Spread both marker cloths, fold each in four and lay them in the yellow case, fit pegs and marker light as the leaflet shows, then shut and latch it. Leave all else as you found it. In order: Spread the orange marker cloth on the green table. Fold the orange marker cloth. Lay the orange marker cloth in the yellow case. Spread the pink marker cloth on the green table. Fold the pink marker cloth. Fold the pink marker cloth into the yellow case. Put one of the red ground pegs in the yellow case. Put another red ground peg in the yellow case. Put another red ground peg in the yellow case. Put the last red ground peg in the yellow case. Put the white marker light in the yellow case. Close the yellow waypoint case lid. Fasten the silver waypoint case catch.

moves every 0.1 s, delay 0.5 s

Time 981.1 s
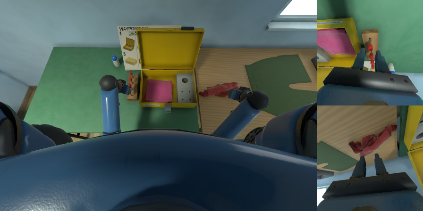C569 R604662332516583553404500529028e549651247 L448675343509594533403500526031e444651250 E500569

L502518506
L501511504
L500505502
hold
hold
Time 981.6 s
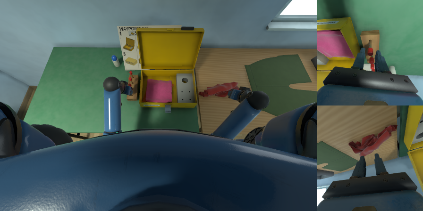C569 R604662332516583553404500529028e549651247 L449684346509594533403500526031e444651250 E500569

L500499500500500500480
hold
L500500500
hold
hold
hold
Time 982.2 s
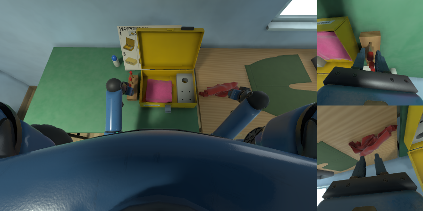C569 R604662332516583553404500529028e549651247 L450688347509594533403500526031e444651250 E500569

hold
L500500500499500500490
hold
hold
hold
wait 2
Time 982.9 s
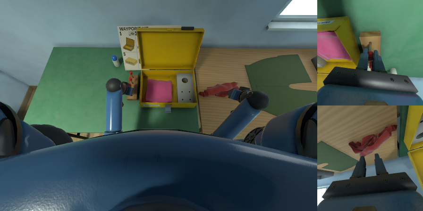C569 R604662332516583553404500529028e549651247 L450688347509594533403500526017e444651250 E500569

L500493500
L500485500
L500475500
L501466500
L505462500500502499500
L513463501500505498500
L529470503500510498500
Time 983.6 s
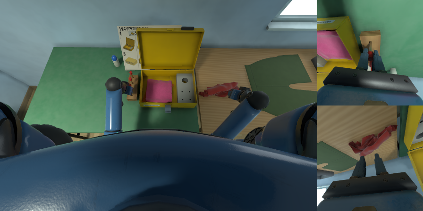C569 R604662332516583553404500529028e549651247 L450686347509594532403500526016e444651251 E500569

L545477504501516497500
L556483505501520498500
L561489505501522499500
L563494504501524501500
L563498504501525502500
